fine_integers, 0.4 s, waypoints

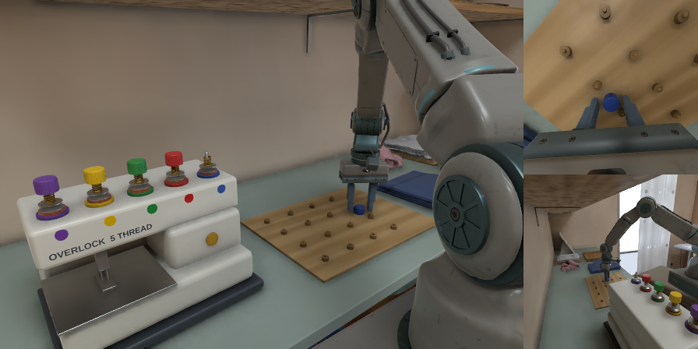R 516 -339 28, 1 0 -100, 54 84 1, 40. Base. Camera -44 329 418, 79 -51 -34, -55 -83 -2
51600,-33852,2764,8893,30075,98,3961,0,0,0

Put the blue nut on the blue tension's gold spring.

51607,-33854,2667,8892,30100,105,1761,-6,4,-1
